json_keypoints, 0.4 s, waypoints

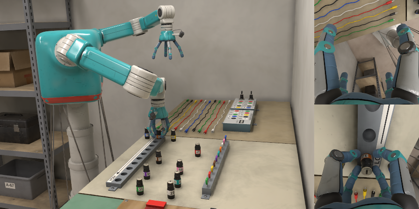R 356 -199 35, -1 -1 -100, -39 92 0, 36, tips 0 -25 123, 25 0 123, 0 25 123, -24 0 123. L 459 108 341, 0 0 -100, 0 -100 0, 126, tips 0 73 123, 73 0 123, 0 -73 123, -73 0 123. Base. Camera 185 -1582 498, 12 97 -23, 99 -13 -5
{"right": {"points": [357.1, -198.5, 155.2, 366.9, -224.9, 35.3, 344.9, -173.7, 35.2], "thumb": [0.0, -24.6, 122.8], "index": [24.6, 0.0, 123.1], "middle": [0.0, 24.6, 123.0], "ring": [-24.5, 0.0, 123.0]}, "left": {"points": [459.0, 108.0, 461.4, 458.9, 35.0, 341.4, 458.8, 181.1, 341.4], "thumb": [0.0, 72.7, 123.1], "index": [72.8, 0.0, 123.1], "middle": [0.0, -72.8, 123.1], "ring": [-72.8, 0.0, 123.1]}, "base": [0.0, 0.0, 0.000]}

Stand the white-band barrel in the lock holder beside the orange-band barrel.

{"right": {"points": [354.5, -240.8, 209.6, 360.0, -265.0, 89.7, 346.5, -217.8, 89.6], "thumb": [0.0, -22.7, 122.8], "index": [22.0, 0.0, 123.2], "middle": [0.0, 21.8, 123.1], "ring": [-22.1, 0.0, 122.9]}, "left": {"points": [458.8, 108.0, 461.5, 458.8, 34.9, 341.4, 458.7, 181.0, 341.5]}}
